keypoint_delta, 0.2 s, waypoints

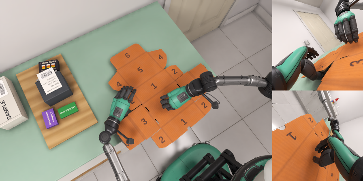R 177 921 284, -25 94 25, -76 -3 -65, 20, tips 15 29 124, 21 64 125, 4 64 126, -12 65 122, -28 67 109. L -3 915 307, 33 62 71, -27 78 -56, 65, tips 15 -7 124, 21 -87 125, 4 -87 125, -13 -87 121, -28 -89 109. Base. Camera 962, 2 94 35, 100 -2 0

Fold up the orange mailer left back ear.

R481505513503501504496501498t500500500i500500500m500500500l500501500 L500500500501496502499503497t501500501m500500500r500500500l500501500 B500500500
